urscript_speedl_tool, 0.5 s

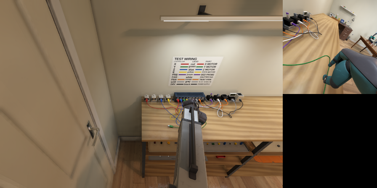R 432 772 615, 4 98 18, 98 0 -21, 14, tips 15 25 123, 15 70 123, 6 37 87, -9 32 78, -18 32 70. Base. Camera 1704, 0 64 77, 100 0 0

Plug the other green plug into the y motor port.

speedl(in_tool([0.001, -0.041, 0.000, 0.25, 0.09, -1.12]), a=5)
rq_move(219)
set_thumb([0.000, 0.000, 0.000])
set_index([0.000, 0.000, 0.000])
set_middle([0.000, 0.000, 0.000])
set_ring([0.000, 0.000, 0.000])
set_little([0.000, 0.000, 0.000])
set_base([0.000, 0.000, 0.000])
